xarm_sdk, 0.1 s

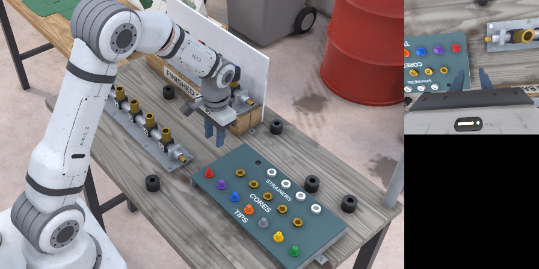R 538 87 115, -1 1 -100, -7 100 1, 34. Base. Camera -29 -668 1048, 41 59 -70, 82 -58 -1
arm.set_servo_cartesian([537.9, 87.4, 115.2, 179.5, -0.4, -176.3])
arm.set_gripper_position(265)
base.move(0.0, 0.0, 0.0)

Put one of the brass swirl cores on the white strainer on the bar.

arm.set_servo_cartesian([550.1, 33.6, 107.9, 179.9, -0.3, -176.3])
base.move(0.2, 0.0, 0.0)
